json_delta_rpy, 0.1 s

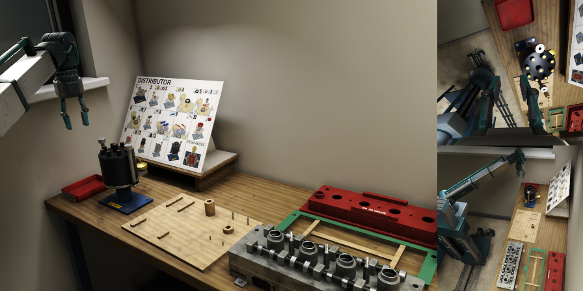R 425 -616 304, 0 0 -100, -24 -97 0, 38. Base. Camera -609 -66 587, 62 -71 -34, -77 -63 -8

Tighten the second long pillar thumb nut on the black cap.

{"arm": {"position": {"x": 4.2, "y": -14.1, "z": -5.9}, "rotation": {"roll": 0.0, "pitch": 0.0, "yaw": 10.2}, "grip": 0.34}}
